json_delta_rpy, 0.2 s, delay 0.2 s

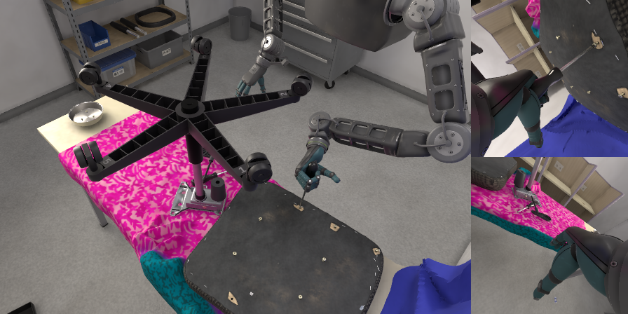R 162 -281 136, 0 0 -100, 100 0 0, 96, tips 15 -12 123, 21 106 124, 4 106 125, -13 107 122. L 377 298 227, 26 94 -21, -93 30 21, 26, tips -23 6 113, 20 -36 72, 5 -34 70, -9 -28 66. Base. Camera 940 666 1023, -41 -57 -71, -81 59 0

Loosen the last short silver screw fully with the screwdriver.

{"left": {"grip": 0.26}}
